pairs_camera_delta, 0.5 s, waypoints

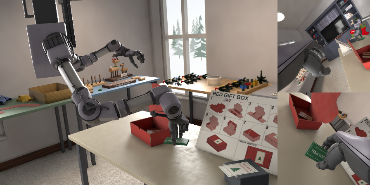R 170 210 1215, 9 97 23, 38 -25 89, 51, tips 14 12 124, 23 77 125, 5 77 126, -12 42 56, -28 39 51. L 4 -196 1849, 49 84 -21, -54 49 69, 45, tips 15 -17 124, 23 -77 125, 5 -77 125, -11 -40 66, -27 -37 59. Base. Camera 1366, -9 -97 -23

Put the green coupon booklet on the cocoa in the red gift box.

R: position x=-57 y=-42 z=+163 rotation rx=-1.0 ry=-12.2 rz=-3.0 grip=-15 thumb thumb_x=+2 thumb_y=+13 thumb_z=-1 index index_x=-1 index_y=-6 index_z=-1 middle middle_x=+0 middle_y=-6 middle_z=-1 ring ring_x=+0 ring_y=+1 ring_z=-1 little little_x=+0 little_y=+1 little_z=+0 | L: position x=+0 y=+0 z=+0 grip=+1 thumb thumb_x=+0 thumb_y=+0 thumb_z=+0 index index_x=+0 index_y=+0 index_z=+0 middle middle_x=+0 middle_y=+0 middle_z=+0 ring ring_x=+0 ring_y=+0 ring_z=+0 little little_x=+0 little_y=+0 little_z=+0 | base forward=+0 left=+0 turn_left=+0.0
